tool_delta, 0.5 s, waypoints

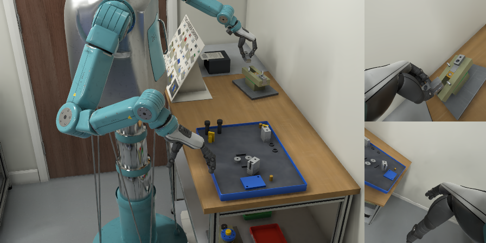R 15 795 1069, 0 100 0, 99 0 -12, 96, tips 15 -12 123, 21 106 124, 4 106 125. L 295 890 2065, 1 100 -1, -99 1 -15, 14, tips 15 -33 124, 24 -61 125, 6 -61 125. Base. Camera 1888, 0 52 85, 100 1 0

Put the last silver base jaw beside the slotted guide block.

R500500500 L442504553500499474487t501486495i499507498m500506497 B500500500
